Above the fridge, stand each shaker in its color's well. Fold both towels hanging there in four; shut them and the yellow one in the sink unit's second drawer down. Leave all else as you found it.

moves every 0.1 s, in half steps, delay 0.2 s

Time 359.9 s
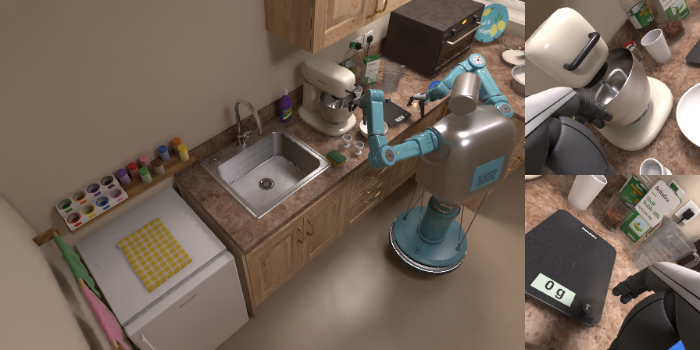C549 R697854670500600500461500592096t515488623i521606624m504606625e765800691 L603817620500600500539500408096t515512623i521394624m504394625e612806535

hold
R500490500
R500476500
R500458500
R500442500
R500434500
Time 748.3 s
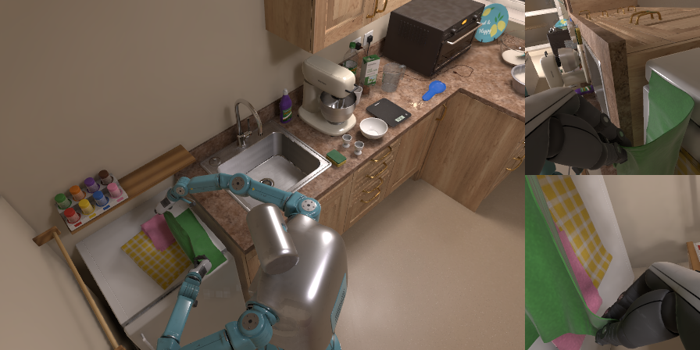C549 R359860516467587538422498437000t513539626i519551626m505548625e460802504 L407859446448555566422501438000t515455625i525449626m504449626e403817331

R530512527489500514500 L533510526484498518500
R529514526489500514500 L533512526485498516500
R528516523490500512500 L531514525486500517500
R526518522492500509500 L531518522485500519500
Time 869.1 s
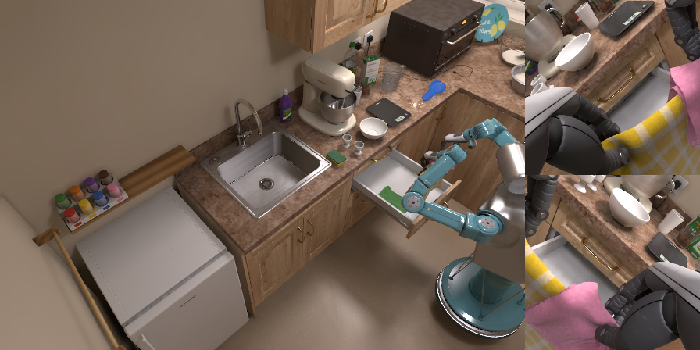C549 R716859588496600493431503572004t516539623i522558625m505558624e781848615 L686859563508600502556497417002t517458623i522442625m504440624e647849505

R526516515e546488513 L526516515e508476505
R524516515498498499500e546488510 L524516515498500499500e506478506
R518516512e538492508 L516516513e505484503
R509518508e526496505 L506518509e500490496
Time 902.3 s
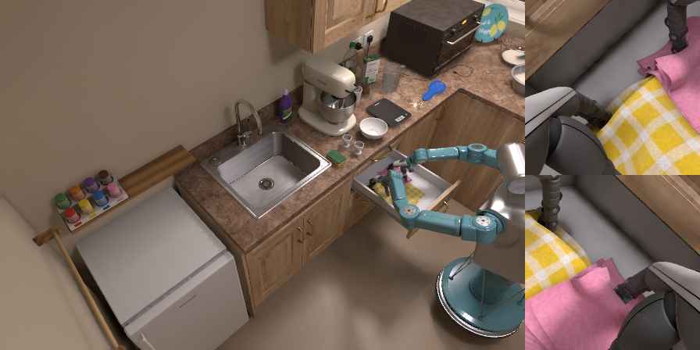C549 R677940621503599486431512571096t515488623i521602625m504606625e765880603 L646940597514599494556487418096t515513623i521394624m505394625e652880507

L500506500
Ri500502499m501502500
hold
hold
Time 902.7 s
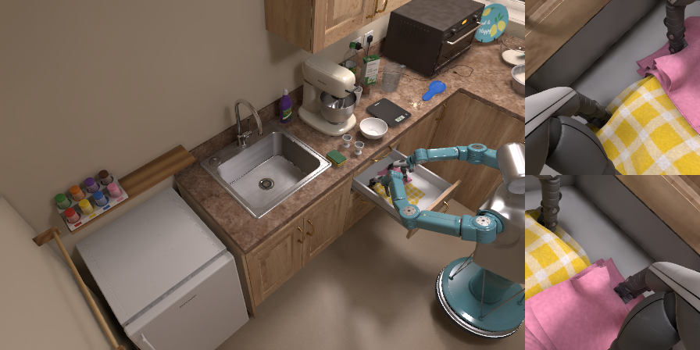C549 R677940621502599486431512571096t515488623i521605624m504606625e765880603 L647940597514599494556487418096t515512623i521394624m504393625e652880507

hold
R498504503 L496504502
R496504507 L494506506
R493504507 L493506507
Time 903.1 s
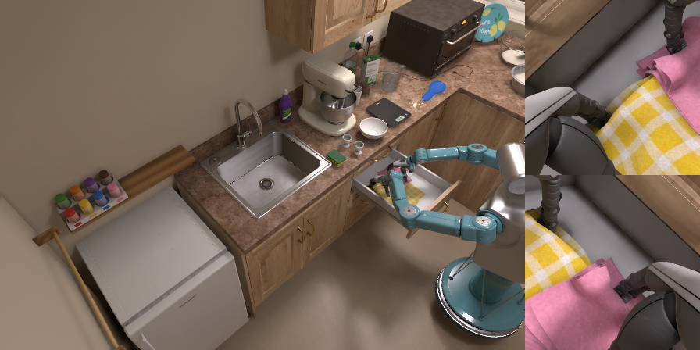C549 R677940621502599486431512571096t515488623i521606624m504606625e765880603 L647940597514599494556488418096t515513623i521394624m504393625e652880507

R493504507 L493504507
R495504508m499502500 L493504507
R495504508 L493506507
R493506507 L492504509
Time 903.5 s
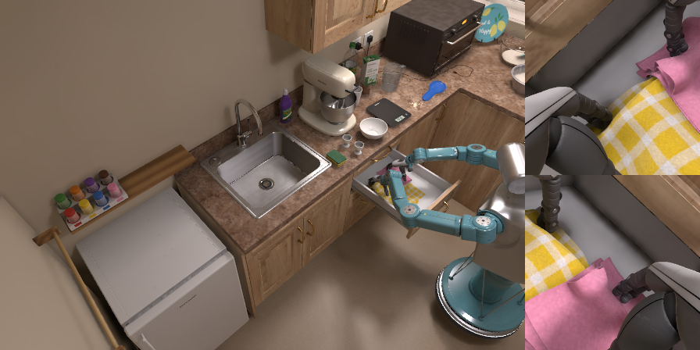C549 R675940623502599486431512571096t515488623i521606624m505606625e763880602 L645940598514599494556487418096t515513623i521394624m504394625e653880508

R492506509 L493504507
R495504508 L493506507m500498500
R495504508 L493506507
R495504508 L492504509m500497500
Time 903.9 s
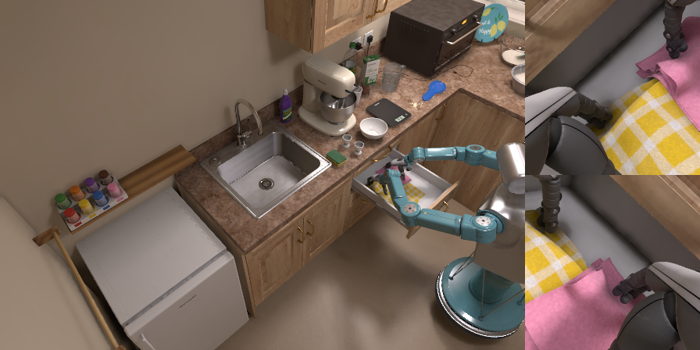C549 R674940624502599486431512571096t515488623i521606624m504606625e761879600 L644940600514599494556488418096t515513623i521394624m504394625e654880510

R493506510 L493504510
R493506510 L493504507
R495504508 L493504507
R495504508 L493506507
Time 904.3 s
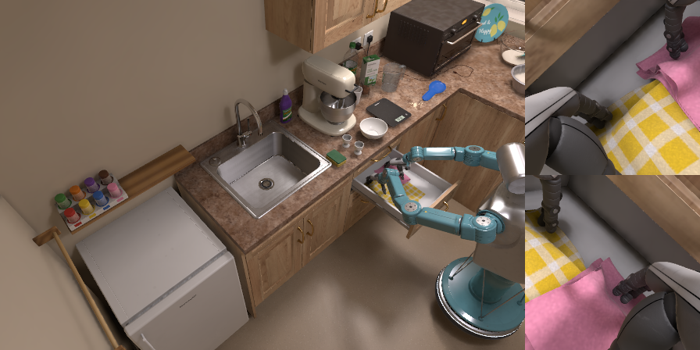C549 R673940626502599486431512571096t515488623i521606624m504606625e759878598 L643940602514599494556487418096t515513623i521394624m504394625e655880512

R495506508 L495506508
R495506508 L493504507
R495506508 L493506507
R495504508 L493506507
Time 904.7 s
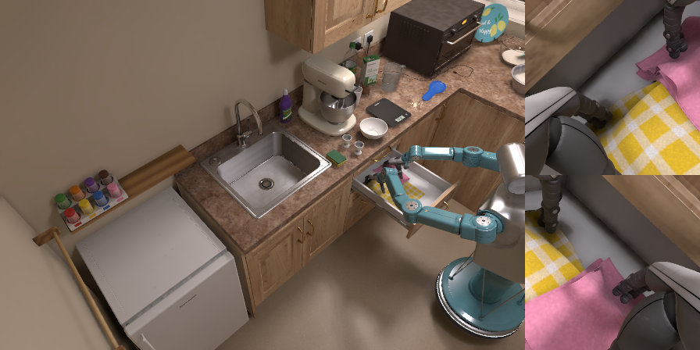C549 R671940628502599486431512571096t515488623i521606624m504606625e756878596 L641940603514599494556488418096t515513623i521394624m504394625e657879514

R496506507 L493506507m499498499
R497506505
hold
L499504502m499498500
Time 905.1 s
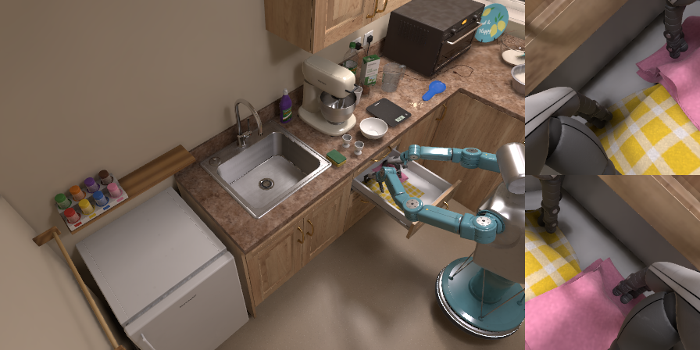C549 R670940629502599486431512571096t515488623i521606624m504606625e753877593 L640940605514599494556487418096t515513623i521394624m504394625e658879516

hold
hold
R504494498i500499500m500501500 L502494497500500500500t500495502i500502501m500502501
R509484494500500500500 L506484494502500501500t500489502i500508502m500509501
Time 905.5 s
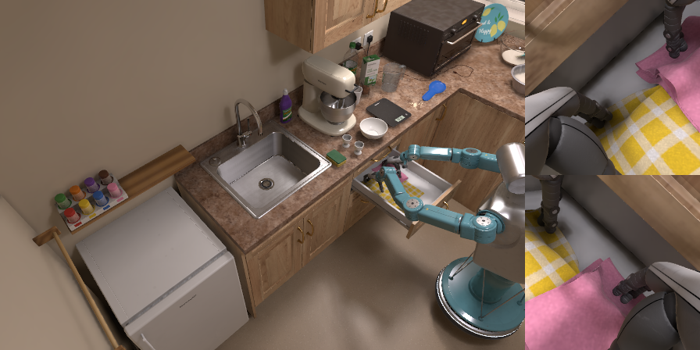C549 R670940630502599486431512571096t515488623i521606624m504606625e752876592 L640940605514599494556487418096t515513623i521394624m504393625e659879516

R516470486502500501500m500499500 L512470489503500502500t500486501i500511501m500513500
R521462478503502502500e548488550 L517460480503500502500t500489500i500513500m500511500
R523460472 L522460474503500502500t500491500i500510500m500511500
R528464468502500501500m500499500 L525464469503500502500t500489500i500511500m500512500
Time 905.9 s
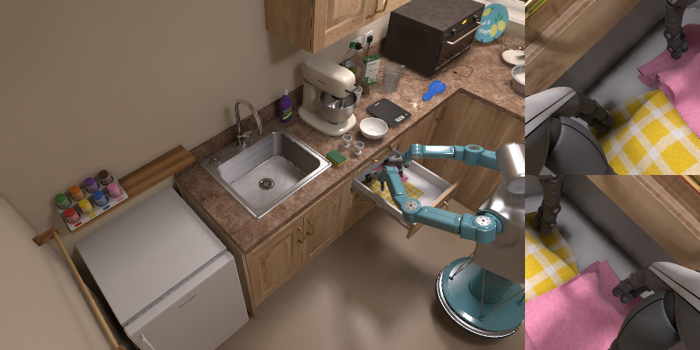C549 R672935628502599487431511572096t515488623i521605624m504607625e758877598 L642935603512599496556490418081t516499625i521404626m504404625e656878513

R530464469502498501500 L524466466503500502500t500488500i500512500m500512500
R530464472503498502500 L522466466503502502500t500490500i500510500m500512500
R531464475502498501500 L518466464503504502500t500501500i500500499m500501500
R533464478502496501500 L513466461502504504500t500492499i500505499m500503499
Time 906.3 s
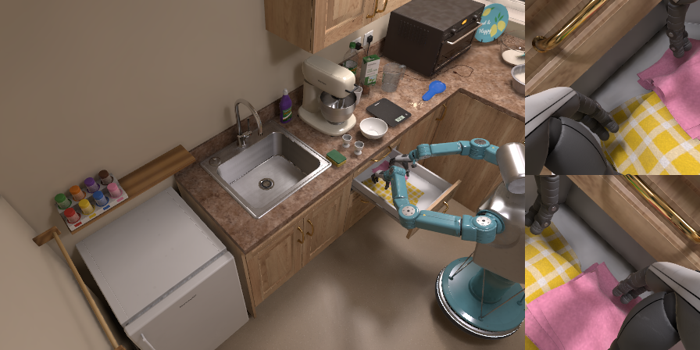C549 R678927621500599490431508572096t515488623i521605624m504606625e767874606 L647928596510599499556493418054t515487625i521419626m504418625e650876504

R535462480502496501500 L510466459502504504500t500500499i500503500m500503500e478482460
R535460480502496501500 L511466462503506502500t500496499i500505500m500505500
R534462481502496501500 L509466460503506502500i500501500m501500500
R534462481502494501500e530478517 L509466460504506505500t500488498i500506499m500502499
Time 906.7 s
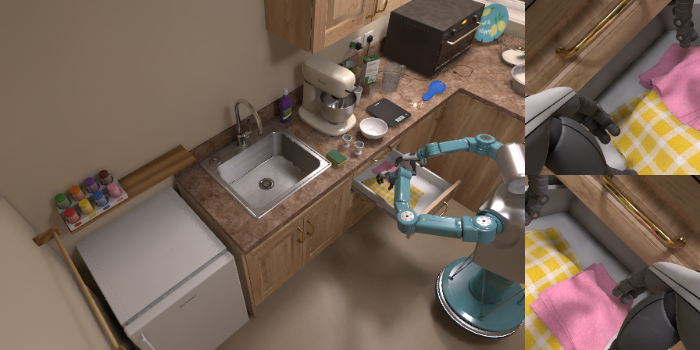C549 R685919616499600492429505570096t515488623i521605624m504606625e775872612 L649920588507600501554497416045t515483624i521424625m504423625e645874496

R535462482503494499500 L510466459504504505500t500500501i500501500m500502500
R535462482503496499500 L510466459504504505500t500497500i500502500
R535464482502496501500 L508468458503506502500t500504501i500498501
R536464481502494501500 L508470458503506502500
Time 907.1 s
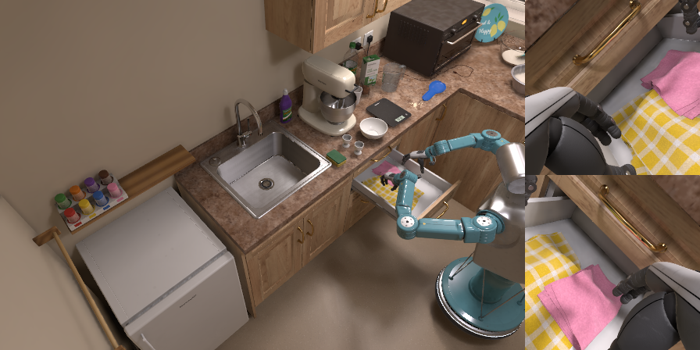C549 R692911612498600494427503568096t515488623i521605624m504606625e782868615 L651913579504600505551502414037t515478624i521427625m504425625e641871487

R535464480503492499500 L507472457504506505500
R536464481502488497500 L506474454503508507500
R537466479502486497500 L503476452502510504500
R537466479502486497500 L503478452502510504500
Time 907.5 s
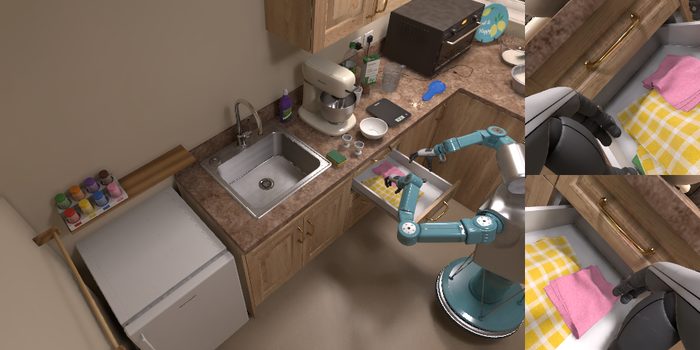C549 R700903608498600496423501564096t515488623i521605624m504606625e789865618 L652906570501600508546507412040t515480624i521425626m504426625e639868477

R537466479502486497500 L504478450504508505500
R536468481502486497500e529476507 L505480451504508505500
R534470481501488498500 L504480457502508504500
R529474485501490498500 L502484463502508504500
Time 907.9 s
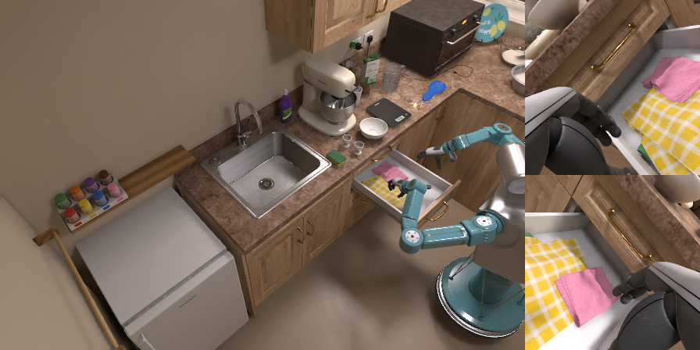C549 R708896604500600498417501556096t515488623i521605624m504606625e795861619 L653901560498599511540511409040t515480624i521425626m504426625e639866465

R521480490501492498500 L501488472501506503500
R514488493 L502492482
L500496493
L499500497
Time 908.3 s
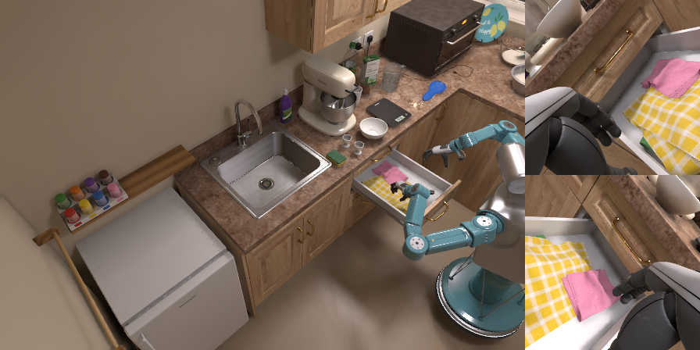C549 R714890601501600499413501550096t515488623i521605624m504606625e799857620 L653898553496599512535513407040t515480624i521425626m504426625e640863456

L500500500500500500500
R500498500 L500500500
L498500499502502501500t500497500i500504500m500503500
R500500500 L497504491504504500500t500495500i500506500m500505500
L494506477508506503500i500506500m500505500
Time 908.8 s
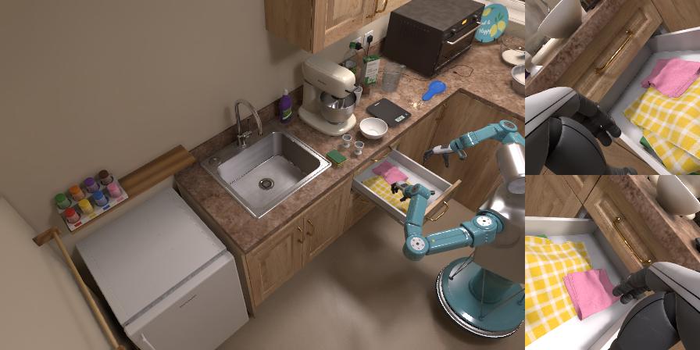C549 R714890600501600499413502550096t515488623i521605624m504606625e800857620 L654898552496599512535513407040t515480624i521425626m504426625e640863455

L489510462514512504500t500496500i500506500m500505500
L485514450521516504500t500496500i500506500m500505500
L485516443523518505500t500496500i500506500m500505500
L485516443523518505500t500496500i500506500m500505500
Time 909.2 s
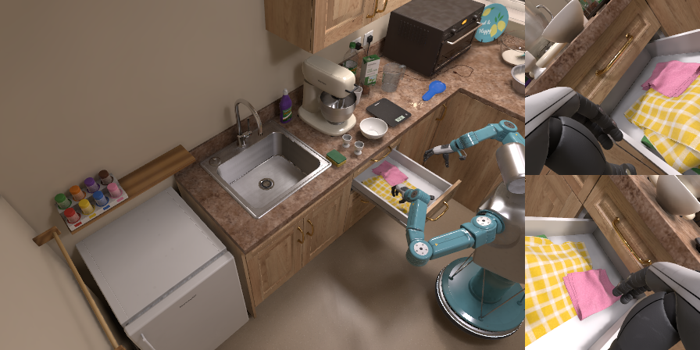C549 R714890600501600499413502550096t515488623i521605624m504606625e800857620 L652899548494598518530519407029t515475624i521432626m504431625e642862445

L485516445523518505500t500496500i500506500m500505500
L486514448521516504500t500496500i500506500m500505500
L490510460518512502500t499496500i500507500m500505500
L495508475512508500500t499496500i500507500m500505500
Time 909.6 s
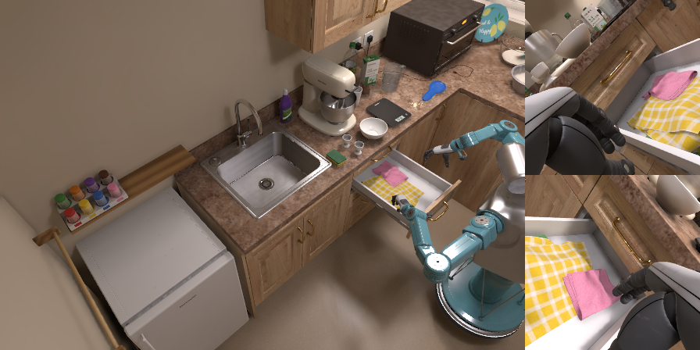C549 R714890600501600499413502550096t515488623i521605624m504606625e800857620 L649902536494593536517536408017t516471624i521440626m504438625e653855425

L496506483506506502500t500495500i500506499m500505500
L493504481506504502500t500495500m500505500
L492504478507502500500t500495500m500505500e509462501
L495504482506504502500t500495500m500504500e501444513
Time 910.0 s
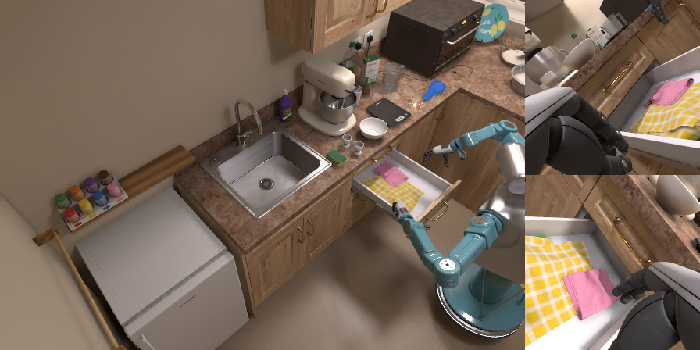C549 R714890600501600499413502550096t515488623i521605624m504606625e800857620 L647904530496589545510545411005t515466624i521448626m504444625e658850419

L503508485508508503500t500495500e495436523
L518516471512512500500t500497499i500501500e499442521
L528524454517514499500t501490496i499507497m500504498e504460512
L536526445520514499500t502482493i498513495m501506497e506478506
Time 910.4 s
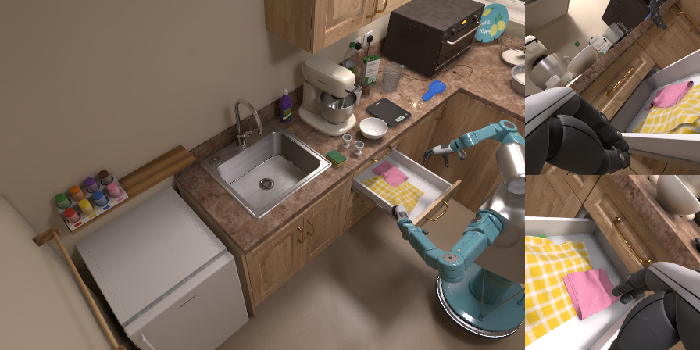C549 R714890600501600499413502550096t515488623i521605624m504606625e800857620 L646904526496587550506550413000t515461625i521449625m504449625e659839421

L541528443520514499500t502483493
L546528444520516499500t502492497i500507497m500502499
L543528444520516499500t501499499i501502499m499499500
L542528446520514499500
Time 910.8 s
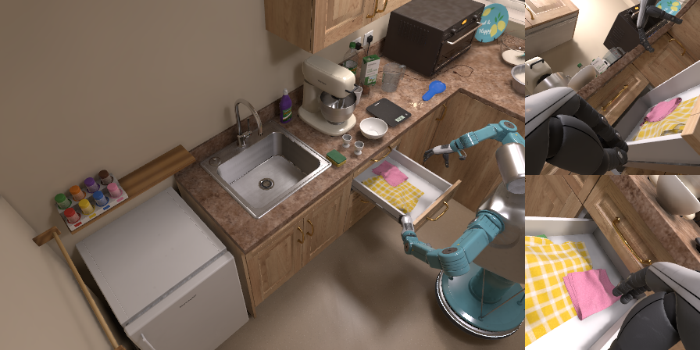C549 R714890600501600499413502550096t515488623i521605624m504606625e800857620 L653909516502579561498561421000t514457624i520449625m505451624e660833422

L545526453518514498500
L547524478516510498500
L551524506510506499500m500501500
L553522529507504500500
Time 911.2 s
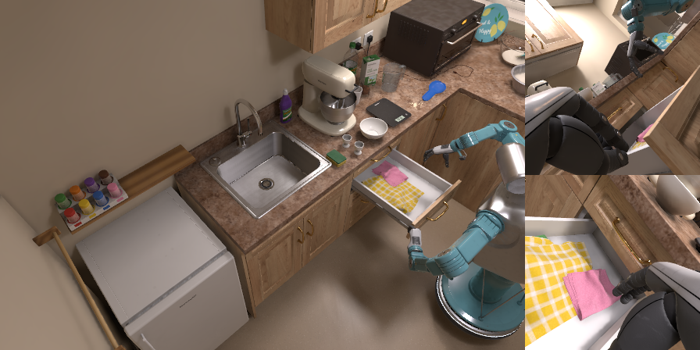C549 R714890600501600499413502550096t515488623i521605624m504606625e800857620 L663915505510569572491572431000t514459623i521449625m504450624e658837422

L553522539506502499500
L554520545
L553520544503500499500
L549518539504500500500
